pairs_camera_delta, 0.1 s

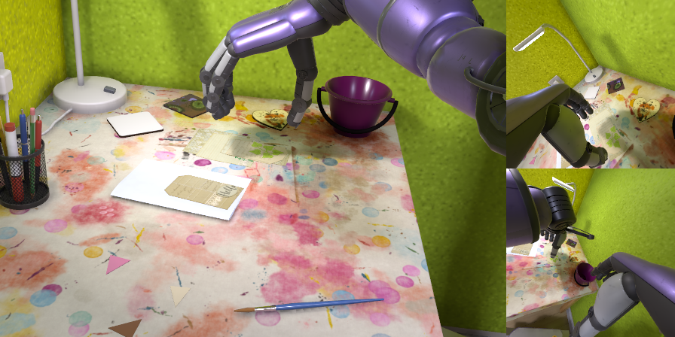R 387 -221 1120, -12 89 43, -64 -40 66, 168, tips 26 -19 216, 37 182 218, 7 183 219, -22 184 213, -49 181 180. L 14 -115 1195, -10 85 52, 95 23 -20, 106, tips 26 -16 217, 37 -148 219, 7 -148 220, -22 -149 213, -48 -152 191. Camera 591, 7 -87 -49

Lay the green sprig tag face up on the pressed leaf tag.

R: position x=+0 y=+0 z=+0 rotation rx=+0.1 ry=+0.0 rz=+0.0 | L: position x=+0 y=-11 z=-24 rotation rx=-0.7 ry=+0.5 rz=-0.7 grip=+1 thumb thumb_x=+0 thumb_y=+0 thumb_z=+0 index index_x=+0 index_y=+0 index_z=+0 middle middle_x=+0 middle_y=+0 middle_z=+0 ring ring_x=+0 ring_y=+0 ring_z=+0 little little_x=+0 little_y=+1 little_z=+1
